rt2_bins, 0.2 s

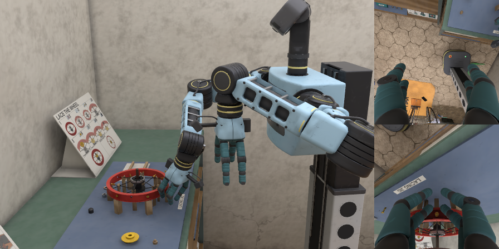R 471 42 70, 31 -25 -92, 64 77 1, 15, tips 19 -15 131, 19 15 131, -19 15 131, -19 -15 131. L 331 341 293, 0 0 -100, 0 -100 0, 112, tips 19 66 131, 19 -66 131, -19 -66 131, -19 66 131. Base. Camera 496 1219 683, -7 -95 -30, -100 8 -2

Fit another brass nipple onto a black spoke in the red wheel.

0 127 128 139 128 128 128 225 128 128 128 128 128 128 128 128 128 128 128 128 128 128 128 128 128 128 0 128 128 128 128 128 128 128 128 128 128 128 128 128 128 128
